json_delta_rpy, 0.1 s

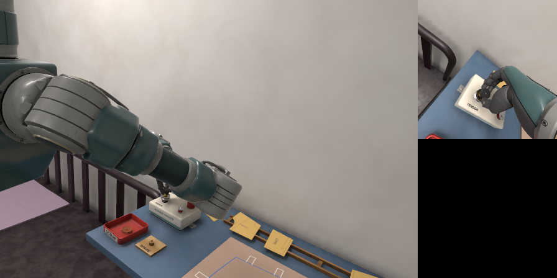R 550 -53 980, 0 0 -100, 98 -18 0, 16, tips 11 30 124, 24 61 125, 6 62 125, -9 40 61, -21 40 55. Base. Camera -248 -533 1471, 88 37 -29, 41 -90 11

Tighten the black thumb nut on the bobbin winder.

{"arm": {"position": {"x": 0.1, "y": -0.7, "z": 0.0}, "rotation": {"roll": 0.0, "pitch": 0.0, "yaw": -0.7}, "grip": 0.02}}
